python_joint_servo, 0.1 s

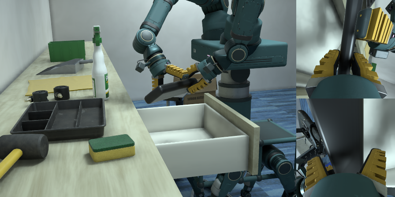R joints -48 88 -11 58 46 53 151, 416 386 223, -38 49 -78, 58 -53 -62, 87. L joints 70 38 8 138 105 43 53, 354 353 230, 74 -34 -58, 39 -49 78, 27. Torso joints 107. Camera 687 1496 485, -16 -96 -25, -98 17 -4
right.servo_j([-0.845, 1.536, -0.191, 1.009, 0.809, 0.921, 2.638])
right.gripper.move(0.087)
left.servo_j([1.213, 0.656, 0.143, 2.409, 1.831, 0.747, 0.930])
left.gripper.move(0.027)
torso.move(0.107)

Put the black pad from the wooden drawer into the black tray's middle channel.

right.servo_j([-0.844, 1.522, -0.193, 1.021, 0.808, 0.923, 2.638])
left.servo_j([1.213, 0.655, 0.143, 2.411, 1.834, 0.750, 0.925])
left.gripper.move(0.006)
